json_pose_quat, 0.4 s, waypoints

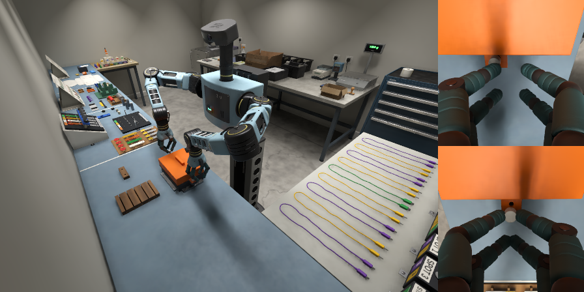R 338 -185 103, 0 0 -100, 100 0 0, 9, tips 18 -13 130, 19 12 130, -19 4 131, -19 -7 130. L 317 98 88, 0 0 -100, -100 0 0, 22, tips 19 19 131, 19 -19 131, -19 -19 131, -19 19 131. Base. Camera 667 739 768, -49 -65 -57, -79 62 -3
{"right": {"position": [0.338, -0.185, 0.103], "rotation": [0.003, -0.706, -0.709, 0.000], "gripper": 0.009, "thumb": [0.018, -0.013, 0.130], "index": [0.019, 0.012, 0.130], "middle": [-0.019, 0.004, 0.131], "ring": [-0.019, -0.007, 0.130]}, "left": {"position": [0.317, 0.098, 0.088], "rotation": [0.001, -0.706, 0.708, 0.002], "gripper": 0.022, "thumb": [0.019, 0.019, 0.131], "index": [0.019, -0.019, 0.131], "middle": [-0.019, -0.019, 0.131], "ring": [-0.019, 0.019, 0.131]}, "base": [0.000, 0.000, 0.000]}

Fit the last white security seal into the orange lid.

{"right": {"position": [0.339, -0.187, 0.095], "gripper": 0.000, "thumb": [0.018, -0.004, 0.127], "index": [0.019, -0.003, 0.124], "middle": [-0.019, -0.010, 0.123], "ring": [-0.019, 0.008, 0.123]}}
